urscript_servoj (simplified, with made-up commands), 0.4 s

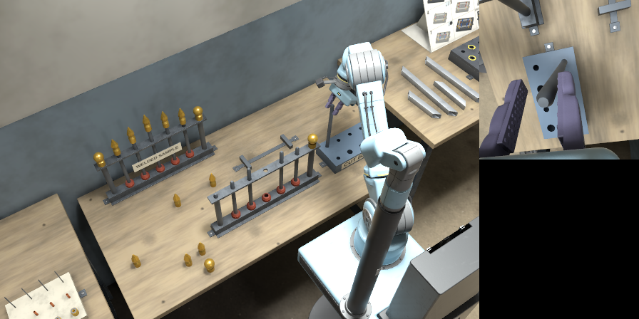R joints 18 42 -17 93 15 81 14, 546 -178 271, 1 47 -88, 100 -1 0, 30. Torso joints 581. Base. Camera -380 672 1562, 55 -28 -79, -52 -85 -6
servoj([0.3116, 0.7276, -0.3005, 1.6238, 0.2632, 1.4116, 0.2415])
rq_move(147)
set_torso([0.581])
set_base([0.000, 0.000, 0.0000])

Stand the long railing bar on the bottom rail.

servoj([0.3156, 0.7459, -0.2970, 1.6429, 0.2898, 1.3726, 0.2314])
